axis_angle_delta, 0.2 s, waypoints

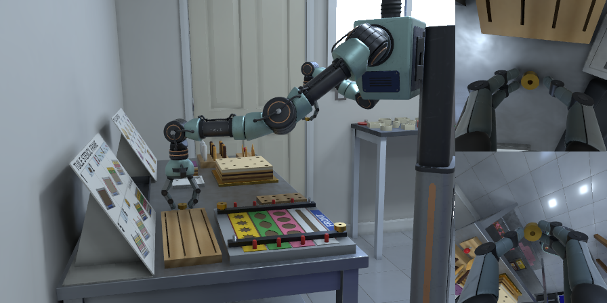R 527 -473 178, 6 0 -100, -93 -35 -6, 21, tips 0 -19 145, 12 19 147, -12 19 146. L 567 512 19, -1 0 -100, 73 68 0, 38, tips 0 28 146, 12 -27 146, -12 -27 146. Base. Camera -262 1566 450, 51 -83 -20, -85 -52 -3

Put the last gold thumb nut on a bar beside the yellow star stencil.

right position: 0.0 0.0 0.0; rotation: 0.80 0.59 -0.01 0.2; gripper: 0.7; thumb: 0.0 1.4 -0.5; index: 0.0 -1.2 -0.4; middle: 0.0 -1.1 -0.4
left position: -0.1 0.0 0.1; rotation: -0.56 -0.72 0.42 0.5; gripper: 2.5; thumb: 0.0 -0.6 -0.1; index: 0.0 0.4 0.0; middle: 0.0 0.4 0.0
base: 0.0 0.0 -0.1
